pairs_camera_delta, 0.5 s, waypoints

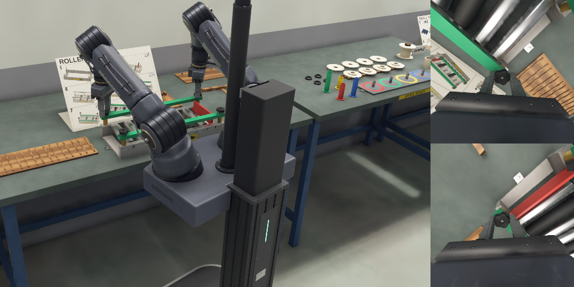R -75 -218 2139, -7 87 49, -8 48 -87, 33. L -432 -125 1930, -6 87 49, -33 45 -83, 33. Base. Camera 981, 6 -87 -49

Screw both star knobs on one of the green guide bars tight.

R: position x=+0 y=+0 z=+0 rotation rx=-0.2 ry=+2.5 rz=+1.0 grip=+10 | L: position x=-1 y=+0 z=-1 rotation rx=-0.4 ry=+2.4 rz=+1.1 grip=+10 | base forward=+0 left=+0 turn_left=+0.0
